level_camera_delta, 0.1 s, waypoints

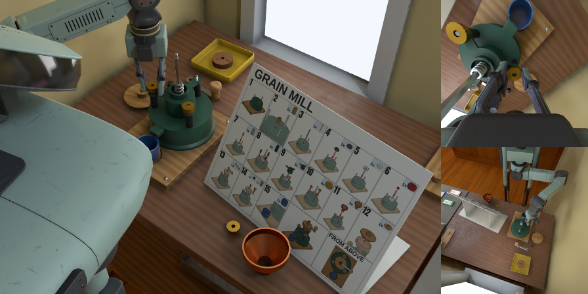R -162 856 1004, 0 100 0, -100 0 0, 26. Base. Camera 1004, 0 73 68, 100 1 0

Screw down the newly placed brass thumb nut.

R500500499500590500492 B500500500
